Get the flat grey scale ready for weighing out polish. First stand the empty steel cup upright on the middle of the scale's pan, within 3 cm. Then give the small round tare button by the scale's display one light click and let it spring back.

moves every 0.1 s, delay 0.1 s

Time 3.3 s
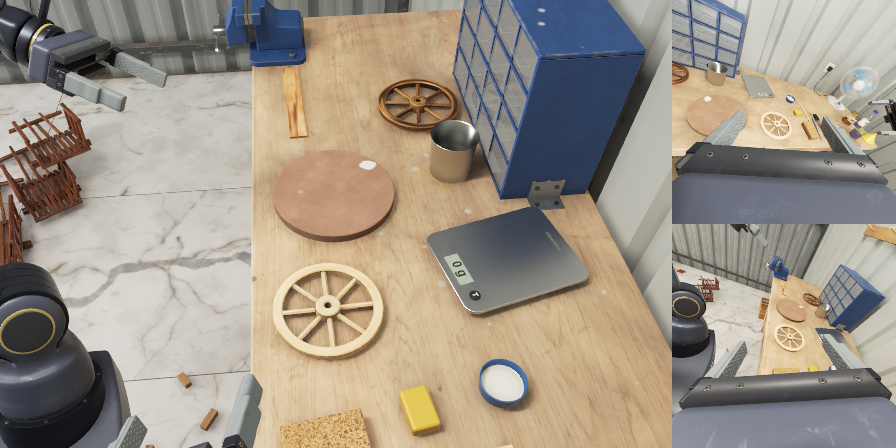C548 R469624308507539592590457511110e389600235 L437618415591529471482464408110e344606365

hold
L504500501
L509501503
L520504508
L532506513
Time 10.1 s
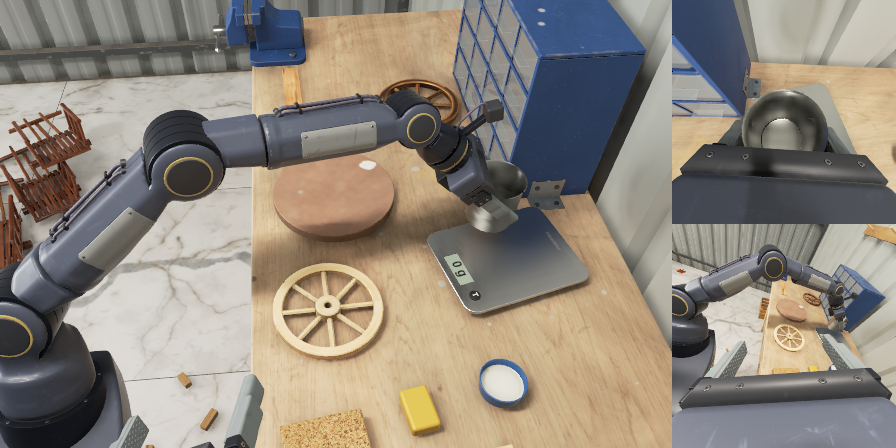C548 R469624309507539592590457511110e389601235 L570673415572570501501500400084e451627393

L520510476500501499500
L515513484500501499500
L508514491
L503512496
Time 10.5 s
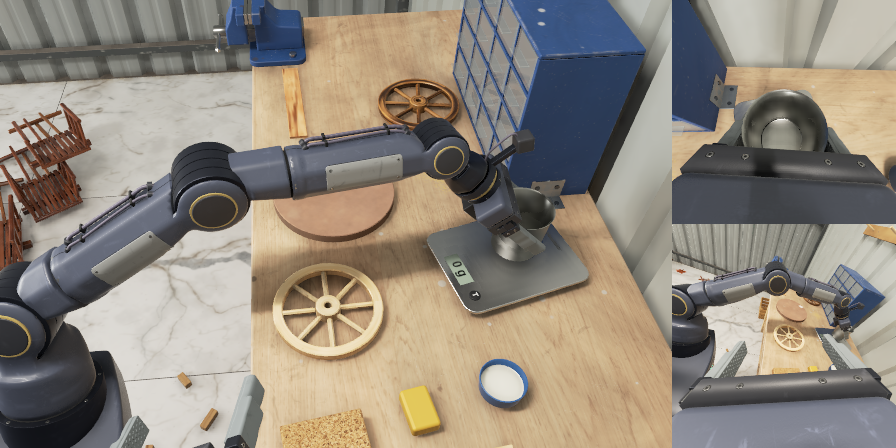C548 R469624308507539592590457511110e389601235 L578678406572570500500500400084e459636388

L500507499
hold
L499500500
hold
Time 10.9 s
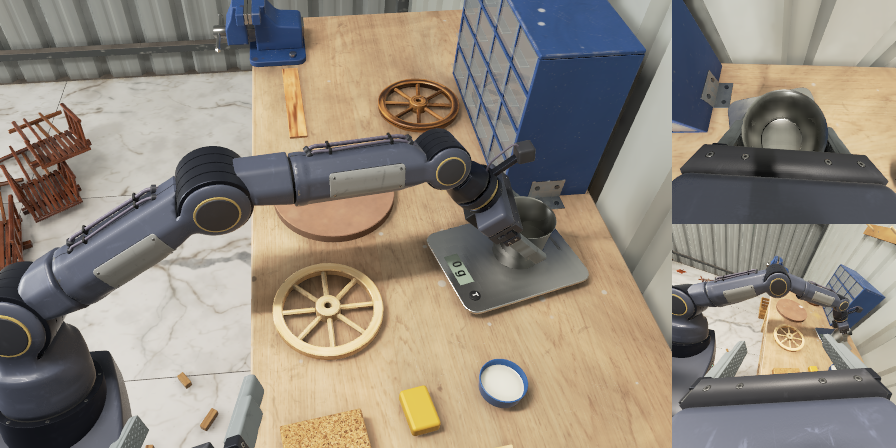C548 R469624308507539592590457511110e389601235 L579681405572569500500500400084e460637388

hold
L498499500500500500525
hold
hold
hold
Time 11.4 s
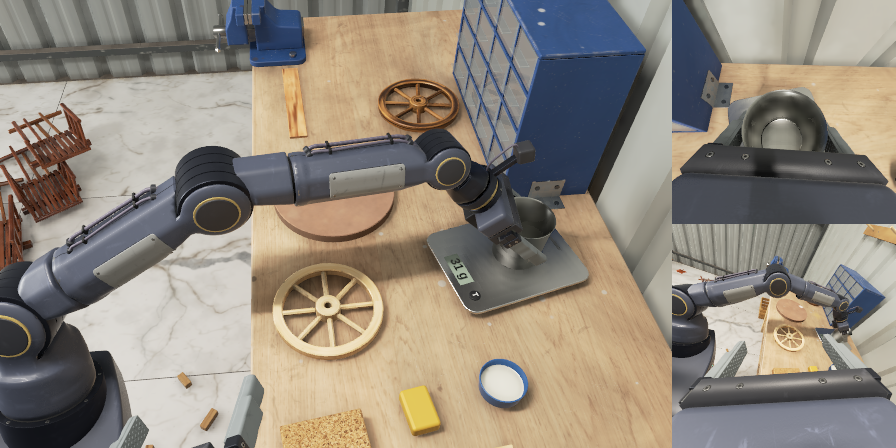C548 R469624308507539592590457511110e389601235 L579681405572569500500500400099e460637388

L499499500
hold
hold
hold
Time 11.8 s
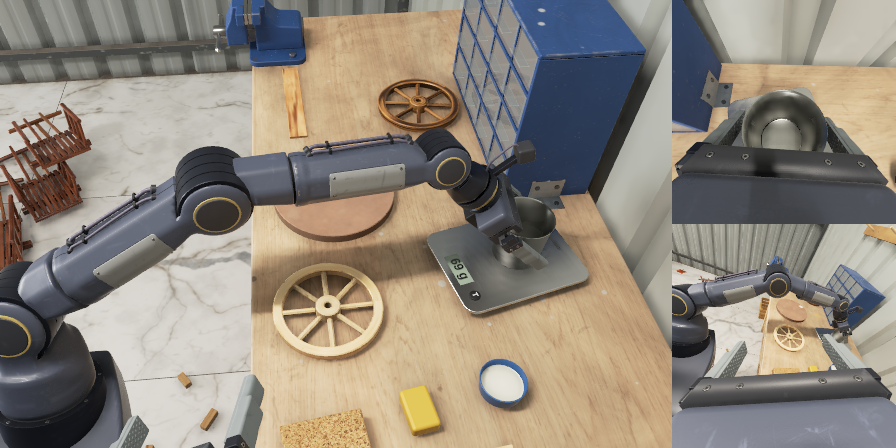C548 R469624308507539592590457511110e389601235 L579681405572570500500500400109e460637388

L493499500
L486498499
L474497495
L464498490
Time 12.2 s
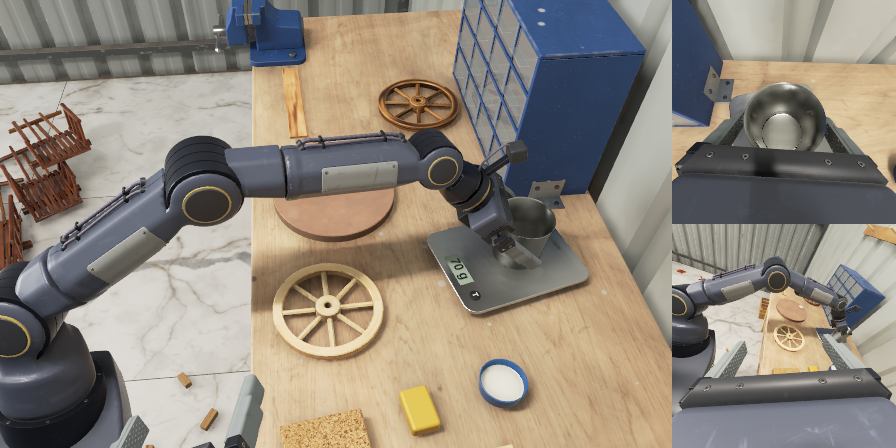C548 R469624309507539592590458511110e389601235 L575681405572569500500500400109e458633388

L460499481500502501500
L462502471500503502460
L472506465500504503460
L482509465500503503460
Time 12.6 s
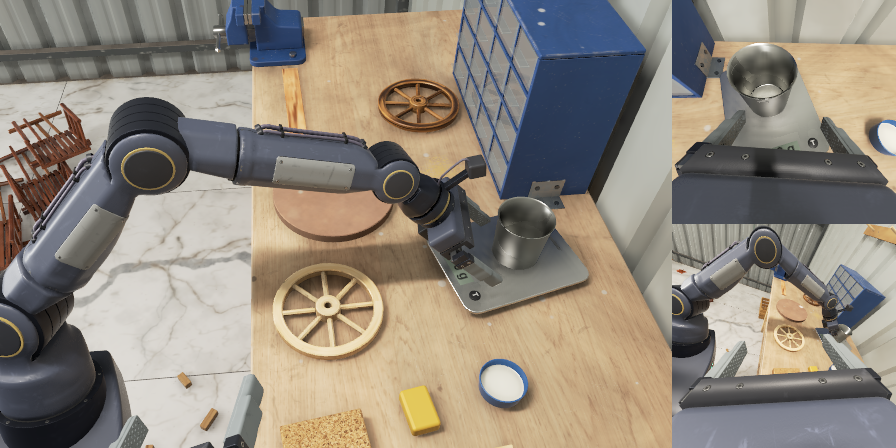C548 R469624309507539592590458511110e389601235 L559681395571570498496500400109e444617386

L491512473500502502500
L496512480500502501460e503500487
L498511489500501501460e505502489
L499507495500500500460e504502494
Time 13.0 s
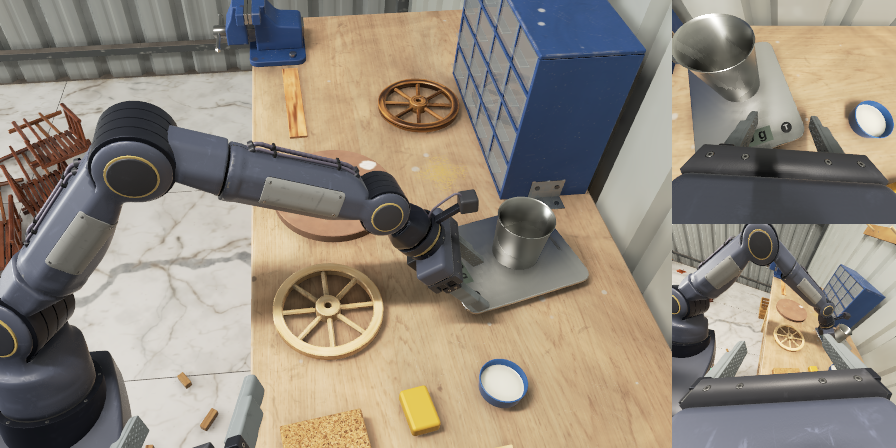C548 R469624308507539592590458511110e389600235 L555686385569572495493500400066e442614380

L499503499500500500460e502502498
L499501500500500500460e501501499
L499499500500500500469
hold
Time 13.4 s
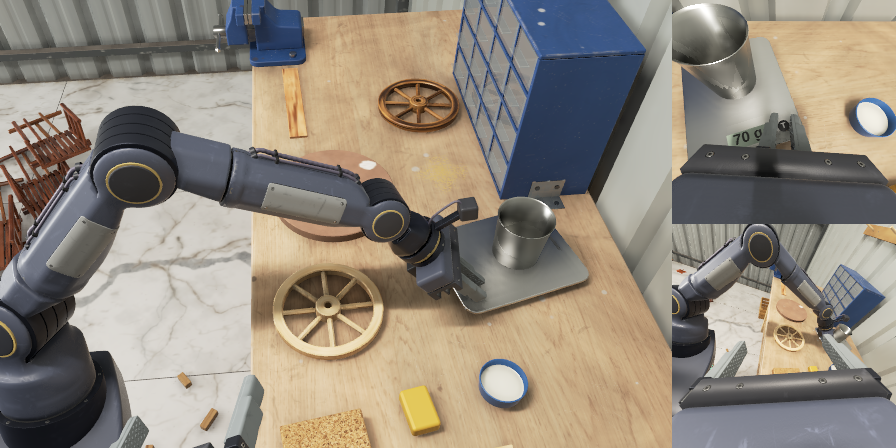C548 R469624308507539592590457511110e389601235 L555688384569572496493500400009e443614379

hold
hold
L500500500
L500501500
L499502500
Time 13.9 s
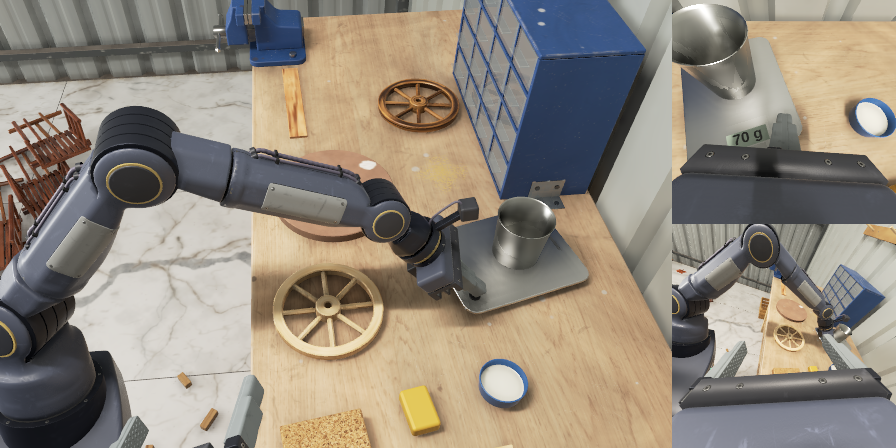C548 R469624308507539592590457511110e389600235 L556688384569572496493500400000e443614378

L499502500
L499502500
hold
L499501500
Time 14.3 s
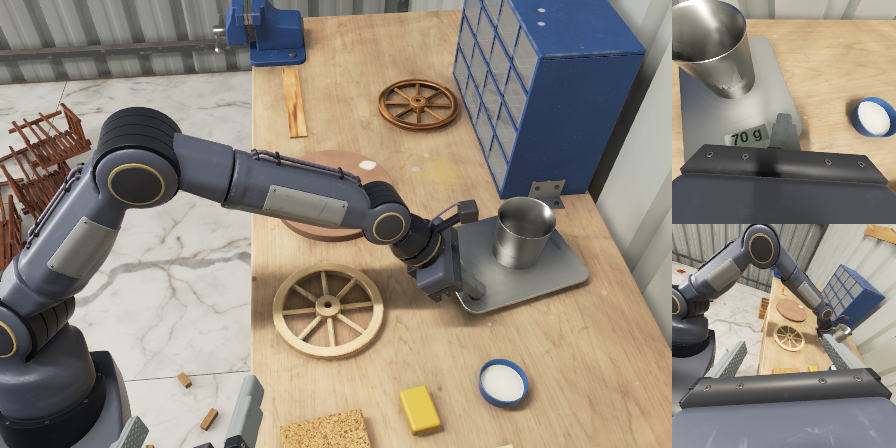C548 R469624308507539592590457511110e389600235 L556689384569572496493500400000e444615379

L499501500
L499502500
hold
L499502500
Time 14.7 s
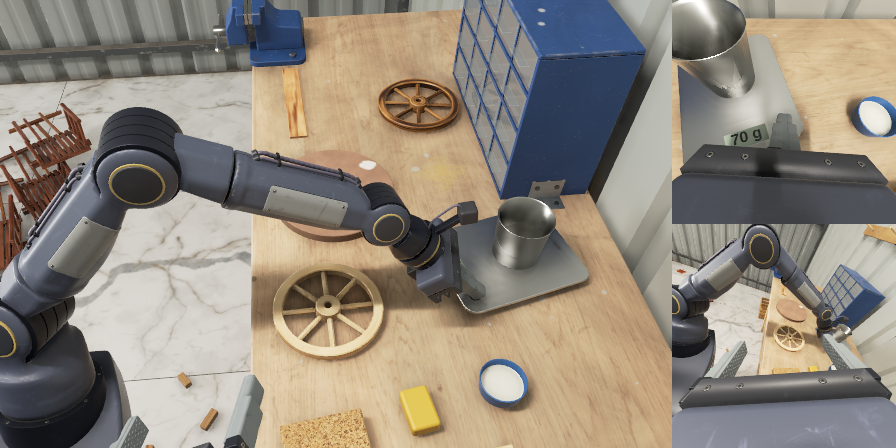C548 R469624308507539592590457511110e389600235 L556690384569572496493500400000e444615379

L499502500
L499499500
hold
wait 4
L499494500
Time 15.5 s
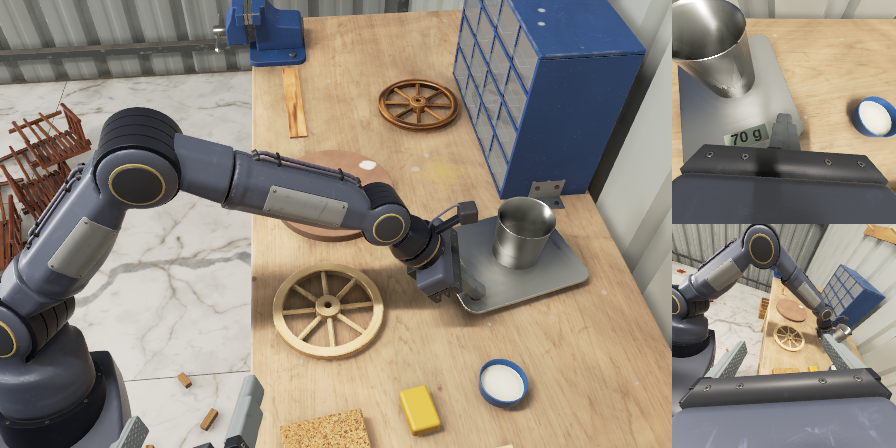C548 R469624308507539592590457511110e389600235 L556690384569572496493500400000e444615379

L499489500
L499490500
hold
hold
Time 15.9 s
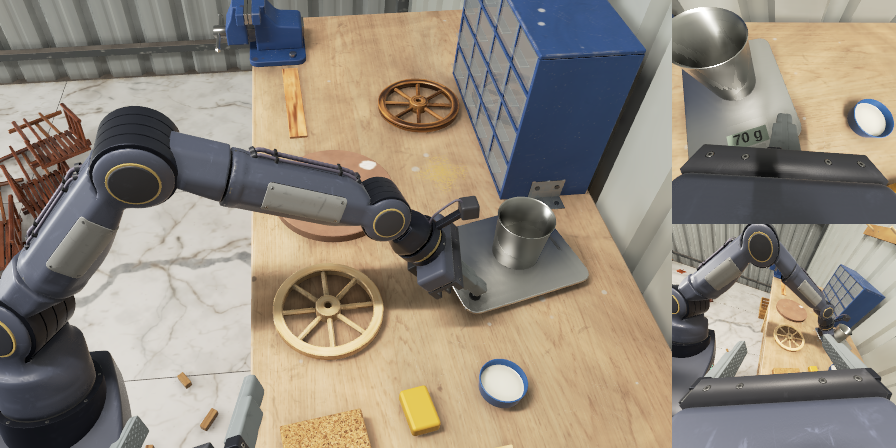C548 R469624308507539592590457511110e389600235 L555687384569572496493500400000e443614378

L499499501
L499498501500500500540
L498492500500500499540
L497483500500500498540
L493469500500500497540
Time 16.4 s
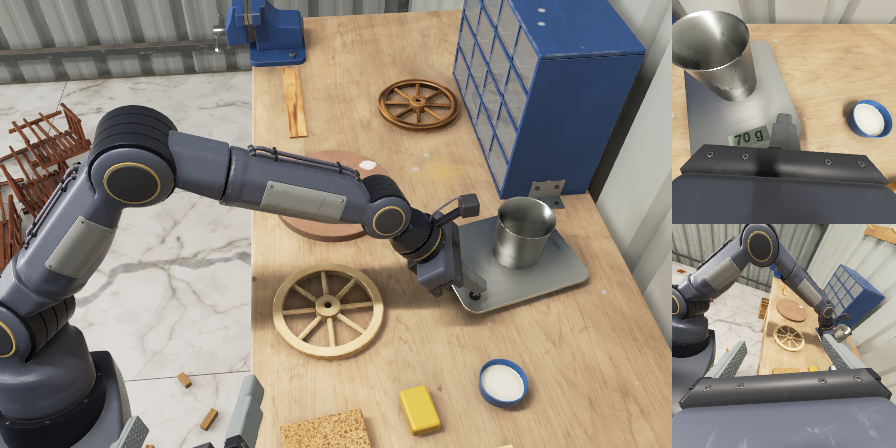C548 R469624308507539592590458511110e389600235 L555686384569572496493500400000e442614378

L489458501500500496540
L486456501499500495540
L485460501499500496540
L488471501500500498540
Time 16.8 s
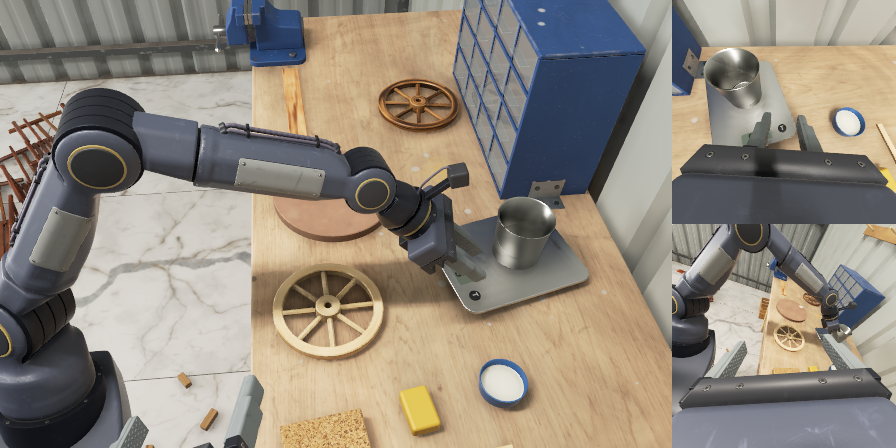C548 R469624308507539592590457511110e389600235 L551670384573568495493500400043e434607378

L493483500500500499540
L497492500500500499538
hold
hold
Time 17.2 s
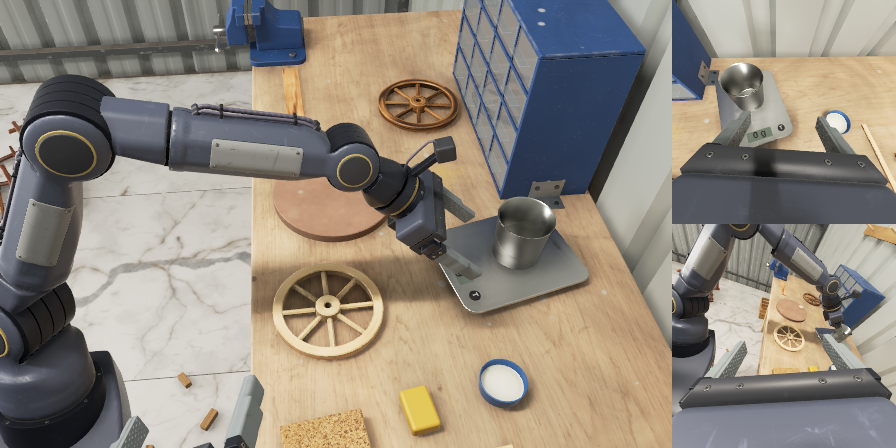C548 R469624308507539592590458511110e389600235 L548661384575566495493500400101e428604379

hold
hold
hold
hold
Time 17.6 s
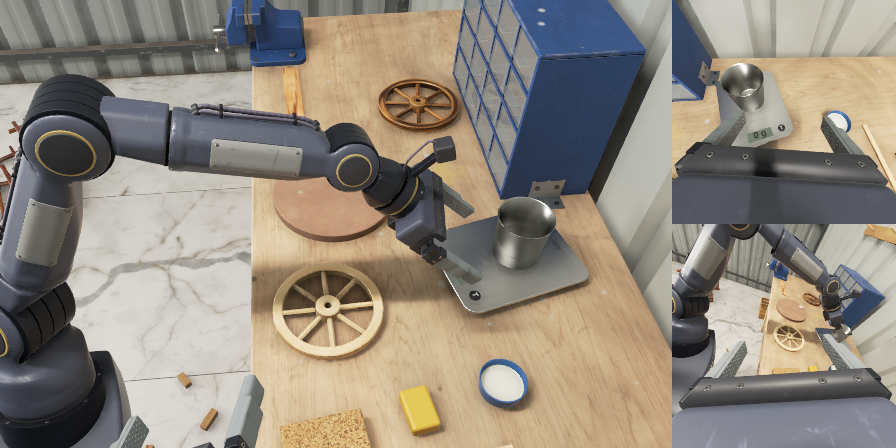C548 R469624308507539592590457511110e389600235 L548661384575566495493500400110e428604379

hold
hold
hold
hold
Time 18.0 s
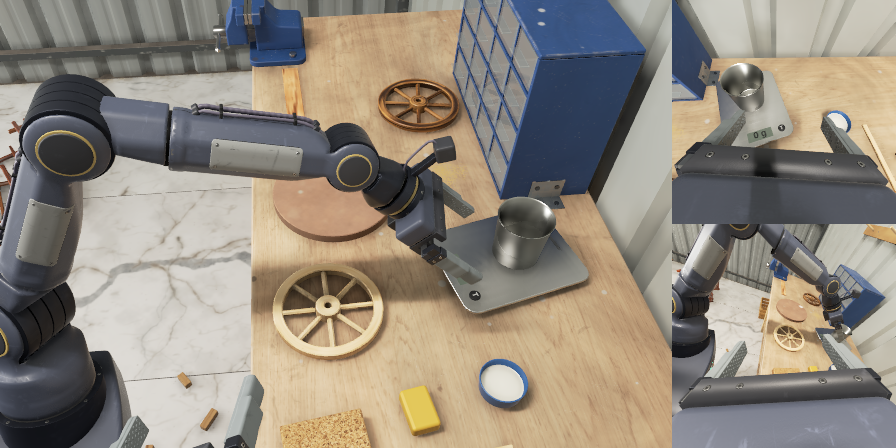C548 R469624308507539592590457511110e389600235 L548661384575566495493500400110e428604379

done
